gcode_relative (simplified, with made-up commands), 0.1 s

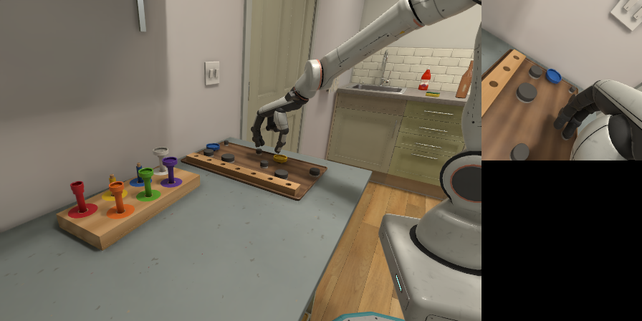R 541 -311 929, 4 -2 -100, 88 -47 4, 58, tips 21 27 176, 34 106 178, 9 106 178, -14 57 94, -30 56 84. Base. Camera 405 593 1248, 24 -89 -39, -96 -27 3

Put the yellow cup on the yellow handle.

G91 G1 X-11.7 Y-6.2 Z-3.9 A0.5 B0.0 C0.3 S57.8
